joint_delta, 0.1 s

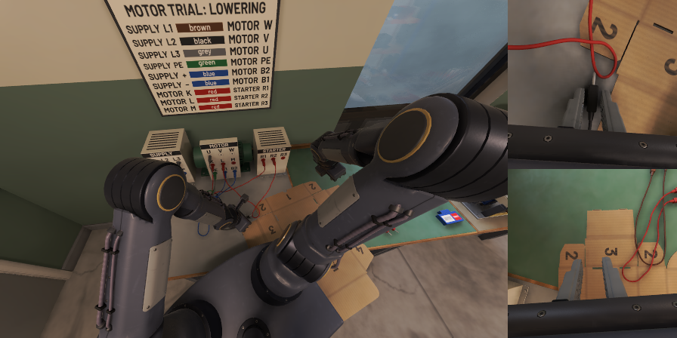R joints 66 -8 22 128 -56 39 90, 220 -508 209, -4 -47 -88, -100 7 1, 24. L joints -51 65 -7 114 -44 -10 13, 308 -167 15, 10 -46 -88, -98 -21 0, 20. Torso joints 592. Base. Head -31 52. Camera 36 -42 749, 53 -32 -78, -52 -85 0

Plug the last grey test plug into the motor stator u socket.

L496502495501503494499500 B500500500
